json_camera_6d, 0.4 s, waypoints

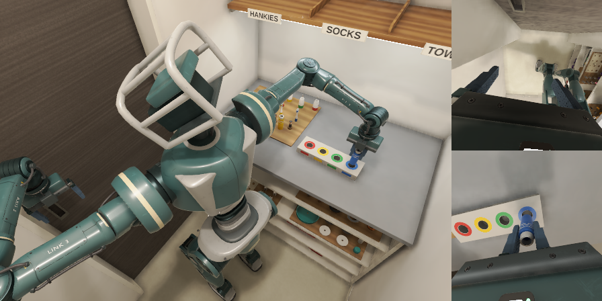R 539 18 1022, 8 64 77, 77 45 -46, 27. L -530 184 812, 8 64 76, 72 -57 40, 110. Base. Camera 943, -9 -64 -76
{"right": {"position": [0.539, 0.018, 1.022], "rotation": [0.638, -0.623, 0.451, 0.766, 0.453, -0.457], "gripper": 0.027}, "left": {"position": [-0.530, 0.184, 0.812], "rotation": [-0.693, -0.513, 0.507, 0.716, -0.572, 0.400], "gripper": 0.110}, "base": [0.000, 0.000, 0.000]}

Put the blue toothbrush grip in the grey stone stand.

{"right": {"position": [0.539, 0.020, 1.026], "rotation": [0.638, -0.623, 0.451, 0.765, 0.452, -0.458], "gripper": 0.017}, "left": {"position": [-0.530, 0.184, 0.813], "rotation": [-0.693, -0.513, 0.507, 0.716, -0.572, 0.400], "gripper": 0.110}, "base": [0.000, 0.000, 0.000]}
